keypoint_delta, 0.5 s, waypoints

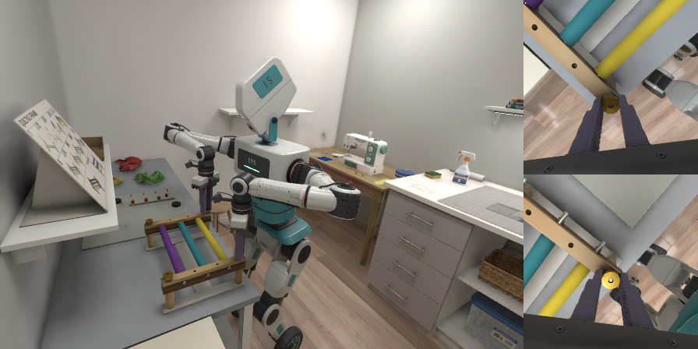R -209 573 1045, 0 100 0, 48 0 88, 27. L -36 573 751, 1 100 0, 9 0 100, 25. Base. Camera 709, 2 35 94, 100 -7 0

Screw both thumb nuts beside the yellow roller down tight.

R500500500493500486509500516 L501500500499501518496501480 B500500500
